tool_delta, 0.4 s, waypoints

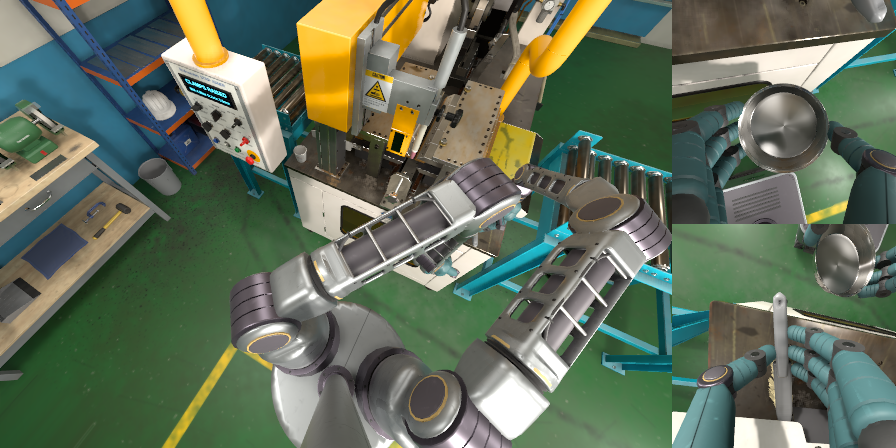R 644 1051 532, -9 100 -5, -96 -7 26, 16, tips 0 -27 231, 37 17 235, 0 17 234, -37 25 234. L 463 1147 402, 39 87 29, 75 -11 -65, 137, tips 0 85 231, 37 -77 234, 0 -81 234, -37 -67 234. Camera 1125, 0 89 46, 100 0 0

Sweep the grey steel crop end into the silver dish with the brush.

R501486499503503461485t500520492i500490496m500489496r500489496 L506499503500500500485t500475500i500513500m500514500r500513499
